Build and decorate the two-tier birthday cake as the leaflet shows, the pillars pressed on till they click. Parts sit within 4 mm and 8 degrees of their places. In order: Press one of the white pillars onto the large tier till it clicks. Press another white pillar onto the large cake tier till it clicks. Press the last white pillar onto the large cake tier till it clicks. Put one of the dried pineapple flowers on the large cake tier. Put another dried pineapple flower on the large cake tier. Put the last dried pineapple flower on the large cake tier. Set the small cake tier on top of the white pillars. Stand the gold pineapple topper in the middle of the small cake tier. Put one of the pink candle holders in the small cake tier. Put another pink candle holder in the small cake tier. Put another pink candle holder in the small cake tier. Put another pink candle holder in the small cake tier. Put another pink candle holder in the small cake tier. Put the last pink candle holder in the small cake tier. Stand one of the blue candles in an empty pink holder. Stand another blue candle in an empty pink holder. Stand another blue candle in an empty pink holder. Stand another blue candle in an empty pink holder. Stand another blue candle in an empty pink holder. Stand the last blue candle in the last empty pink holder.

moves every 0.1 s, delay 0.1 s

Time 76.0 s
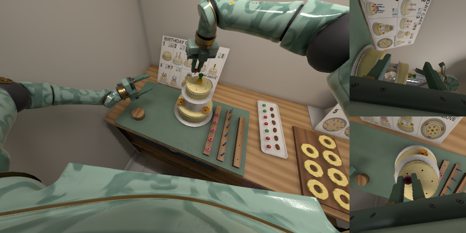C557 R521581368497599514599502512017e570519304 L465599373585500553500400500072e389549301

hold
hold
hold
R499499500
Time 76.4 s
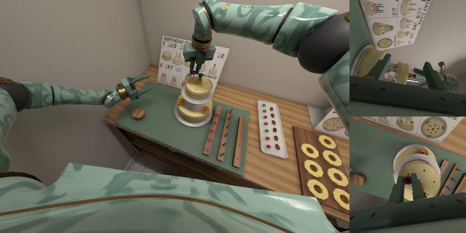C557 R520582368498599514599500513017e567520305 L465599374585500553500400500072e389549301

R499500500
R500505500
R500511500
R500516500
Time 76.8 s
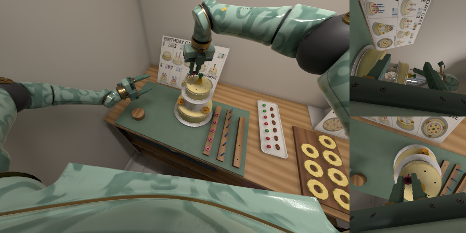C557 R520584368498599514599500513017e566521305 L465599374585500553500400500072e389549301

R500518500
R501513500
hold
hold
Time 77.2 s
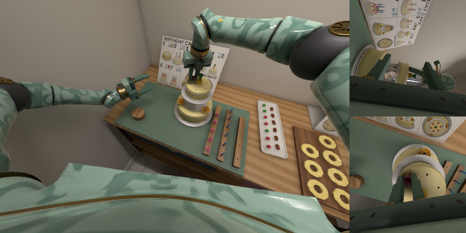C557 R520589368498599514599500513017e566524305 L465599374585500553500400500072e389549301

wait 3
R500500499
hold
hold
R500500499500500500508
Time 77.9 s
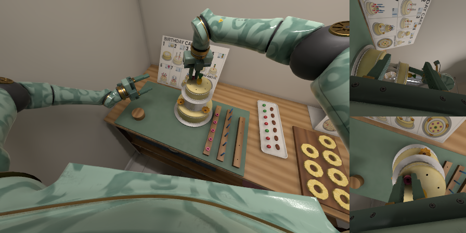C557 R520589368498599514599500513017e566524305 L465599374585500553500400500072e389549301

hold
hold
hold
R500493500
R500480500
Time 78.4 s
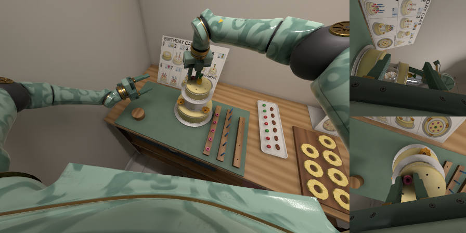C557 R520589368498599514599500513025e567524305 L465599373585500553500400500072e389549301

R502465499
R504454497501500500500
R510451494502500500500
R518454489
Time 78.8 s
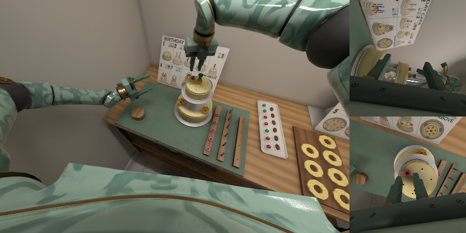C557 R521575368498599515599500513025e568517304 L465599373585500553500400500072e389549301

R528469484501500501500
R537491480502500500500
R541514478502500500507
R539529479
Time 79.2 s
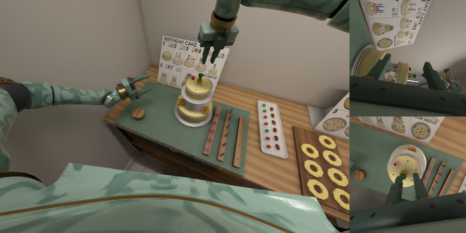C557 R536567360498598519599500513032e586509297 L465599374585500553500400500072e389549301

R534538481501500500500e539523487
R530543483501500500500
R527545485501500500500
R524546486501500500500
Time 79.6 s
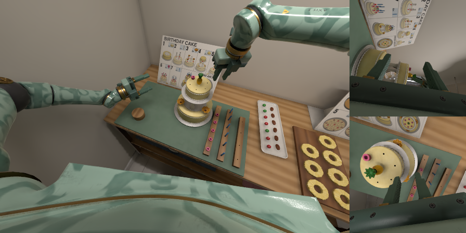C557 R547581353497598520599500513032e598516293 L465599373585500553500400500072e389549301

R522549487502500500500
R519550490
R517552491502500500500
R514552492
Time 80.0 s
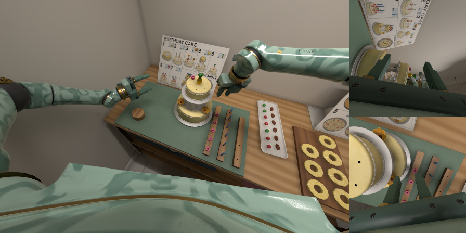C557 R556602349497598522599500514032e606527289 L465599373585500553500400500072e389548301

R511552494502500501500
R508552496502500501500
R506548497502500500500
R503538498502500500500
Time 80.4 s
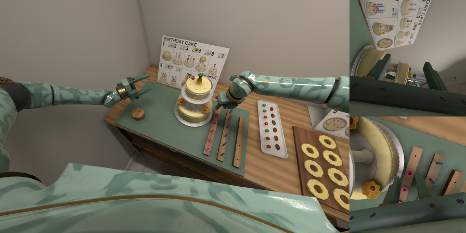C557 R560624346496597524599500514032e608539287 L465599373585500553500400500072e388548301

R501524499
R499511499
hold
hold
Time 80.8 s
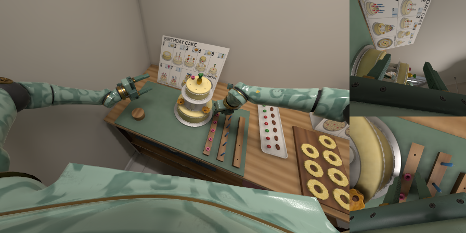C557 R560633346496597525599500514032e606545287 L465599373585500553500400500072e389548301

hold
R500510500
R500519500
R499516499
R499506500
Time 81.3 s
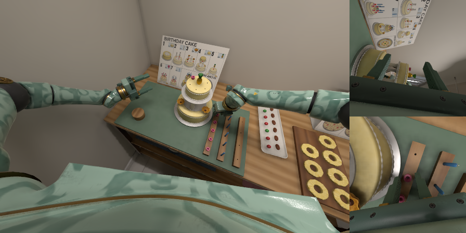C557 R560638346496597525599500514032e605549287 L465599373585500553500400500072e389549301

hold
hold
R500500499500500500483
hold
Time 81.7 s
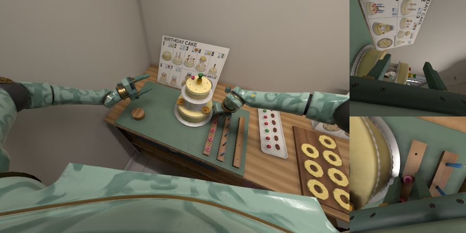C557 R560638346496597525599500514032e605549287 L465599373585500553500400500072e389549301

hold
hold
R500497500
R500486500
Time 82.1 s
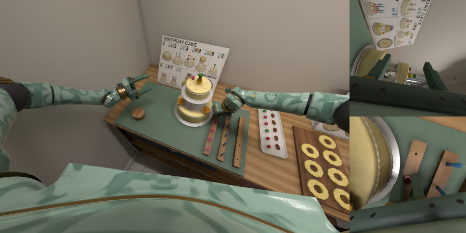C557 R560639346496597525599500514017e605549287 L465599373585500553500400500072e389548301

R500473500500501500500
R500459500500506500500
R500450500500512500500
R497445502500516500500
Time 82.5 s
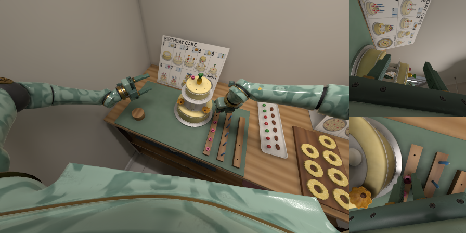C557 R560626346498597526600500508017e607543287 L465599373585500553500400500072e389549301

R495445504499517500500
R491444507499517500500
R488446509499517500500
R483448512500517500500
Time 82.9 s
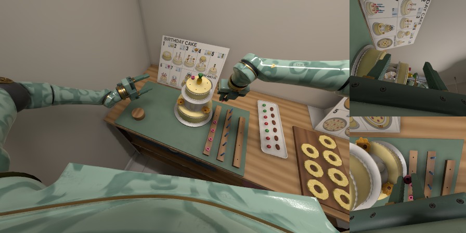C557 R558603349504597526599500484017e607531288 L465599373585500553500400500072e389549301

R479451516500517500500
R472458520499517500500
R467465525499517500500
R462477528500516499500
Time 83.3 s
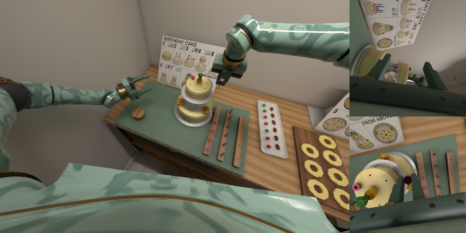C557 R548584356510597523592501460017e597520294 L465599373585500553500400500072e388549301

R460488530500516500500
R465500525500513500500
R475506519501510500500
R487506510
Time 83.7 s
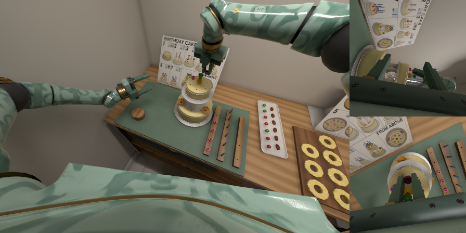C557 R532581368515597520580499441017e572519304 L465599373585500553500400500072e389548301

hold
R501501500501500500500
hold
R500501500
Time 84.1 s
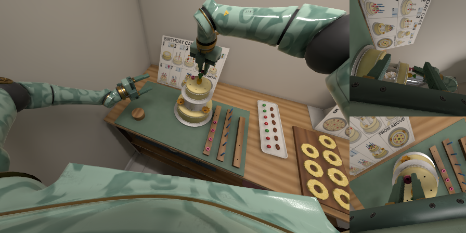C557 R531582369516597521579500439017e570520304 L465599373585500553500400500072e388549301

R500505500
R501511500
R501516500
R500518500e500513501
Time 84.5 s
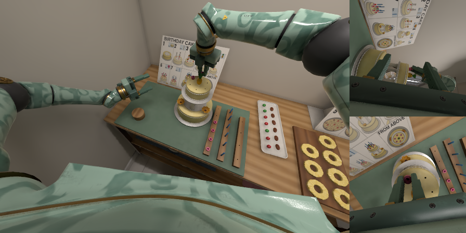C557 R531585369516597521580500439017e570521305 L465599373585500553500400500072e389548301

R500513499e502511500
hold
hold
hold
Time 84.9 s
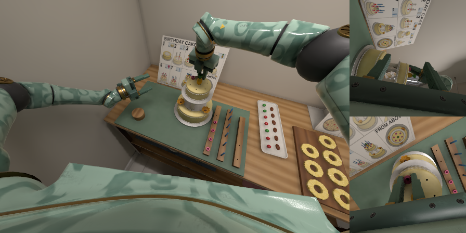C557 R531589369516597521580500439017e570525305 L465599373585500553500400500072e389549301

R500500500500500500508
hold
hold
hold
R500491499
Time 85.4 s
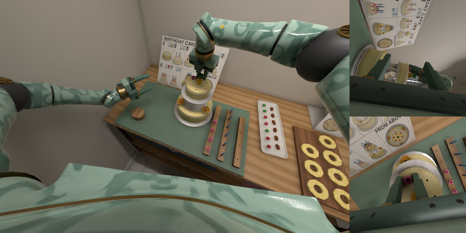C557 R531589369516597521580500439025e570525305 L465599373585500553500400500072e389548301

R500478499
R503464495500498500500
R508456488500497500500
R516464477500496500500
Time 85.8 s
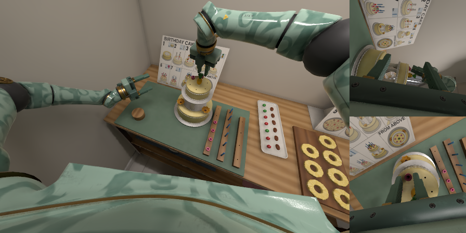C557 R532581369515597521580500440025e571520304 L465599373585500553500400500072e389548301

R524484466500496500500
R528508460499495500508
R528525459499495500500
R525538462499495500500e540522484
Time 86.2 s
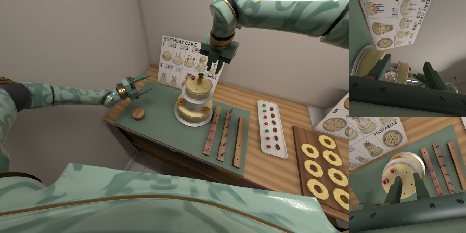C557 R541575355514596523584501446033e591514296 L465599373585500553500400500072e389549301

R522545466499496500500
R519550471499496500500
R517552475499495500500
R514554479500495500500
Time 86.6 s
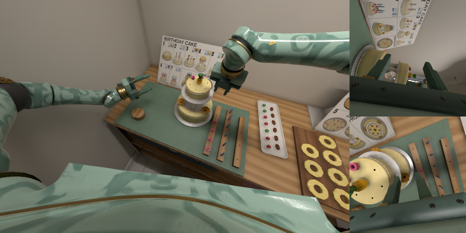C557 R549591343512597523587501451033e601523292 L465599373585500553500400500072e389549301

R511555482500496500500
R509557485500496500500
R506556490500495500500
R504552493500495500500
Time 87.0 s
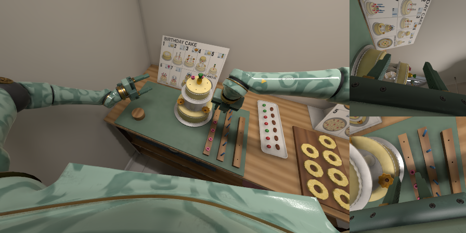C557 R554617335511597523591500458033e606538288 L465599373585500553500400500072e389549301

R502542496
R501528498501498500500
R500512499
hold
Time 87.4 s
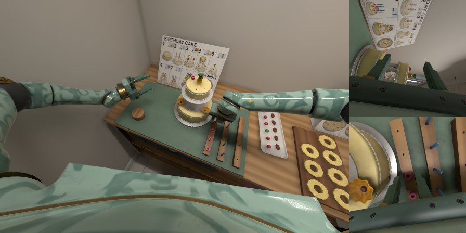C557 R555632333510597524592500462033e605545288 L465599373585500553500400500072e389549301

R500499500500500500500
hold
hold
hold
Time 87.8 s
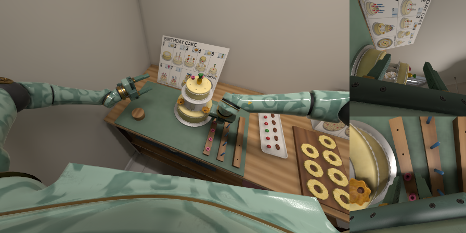C557 R555633333510597524593500462033e604546288 L465599373585500553500400500072e389549301

R499510500
R499520500
R499518500
R500507500
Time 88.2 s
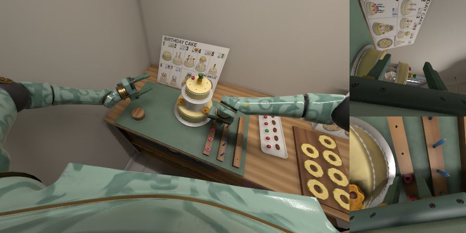C557 R555638333510597524592500462033e603548288 L465599373585500553500400500072e389549301

hold
hold
R499500499500500500482
hold
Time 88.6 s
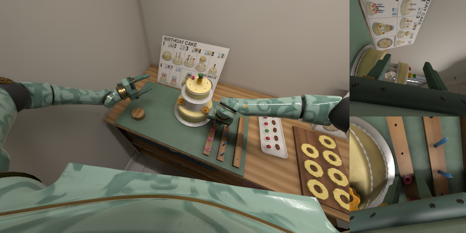C557 R555639334510597524593500462033e603549288 L465599374585500553500400500072e389549301

hold
hold
R500497500
R500487500
R500475499
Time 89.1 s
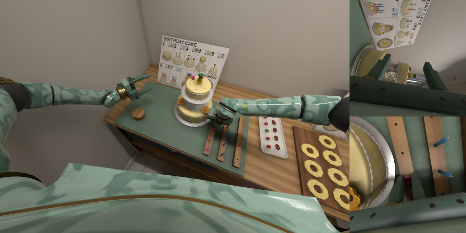C557 R555638333510597524593500462017e603549288 L465599373585500553500400500072e389549301

R496463498500503500500
R491455497500507500500
R483452496500509500500
R477453495499510500500
